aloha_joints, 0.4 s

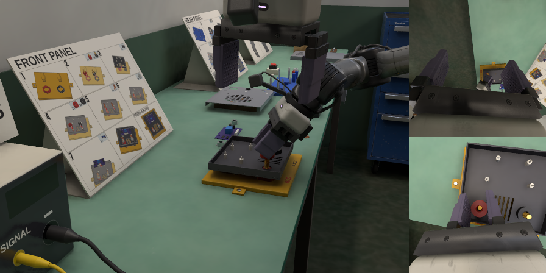R joints 55 54 -65 124 -142 80 63, 518 -236 80, 61 2 -79, 4 -100 0, 29. L joints 105 29 -87 90 104 -97 123, 547 114 294, 1 -5 -100, 87 -49 4, 94. Torso joints 239. Camera 585 619 410, 6 -94 -34, -100 -7 0
[1.824, 0.515, -1.518, 1.579, 1.807, -1.694, 2.149, 1.00, 0.959, 0.940, -1.141, 2.163, -2.486, 1.388, 1.104, 0.31, 0.239]

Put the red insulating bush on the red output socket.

[1.824, 0.515, -1.518, 1.579, 1.807, -1.694, 2.149, 1.00, 0.940, 0.939, -1.148, 2.153, -2.507, 1.369, 1.106, 0.22, 0.239]
